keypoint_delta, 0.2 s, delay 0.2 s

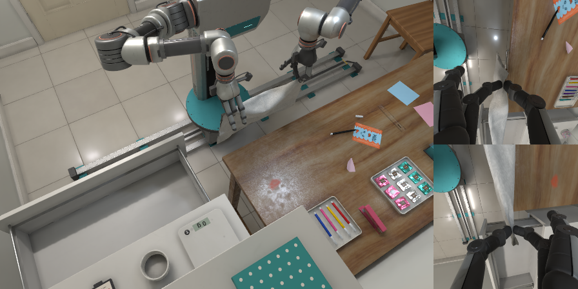R 43 880 638, 7 99 -12, 49 -14 -86, 0, tips 0 2 141, 23 78 145, 0 19 143, -23 87 141. L 325 881 787, 7 99 -12, 49 -14 -86, 0, tips 0 4 145, 23 -78 145, 0 -13 146, -23 -87 141. Base. Camera 1857, 1 87 49, 100 -1 0

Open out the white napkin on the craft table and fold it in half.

R499499502500501500500501500t500527479i500499500m500457473r500500499 L499499501500501502500501502t500465472i500500500m500549460r500500500 B500500500
